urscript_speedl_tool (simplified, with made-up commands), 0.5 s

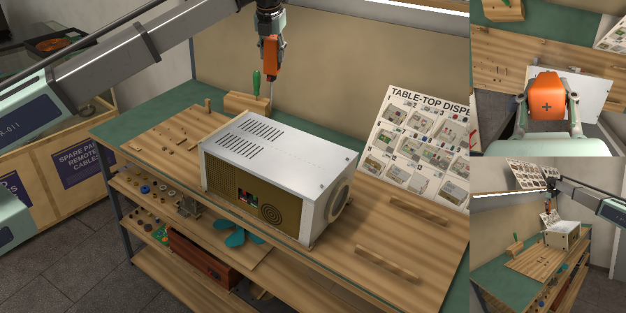R 98 422 1045, 12 96 24, 89 0 -45, 41. Base. Camera 829, -1 60 80, 100 2 0

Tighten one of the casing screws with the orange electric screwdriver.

speedl(in_tool([-0.098, 0.259, -0.025, 0.00, 0.00, 0.00]), a=5)
rq_move(171)
set_base([0.000, 0.000, 0.000])
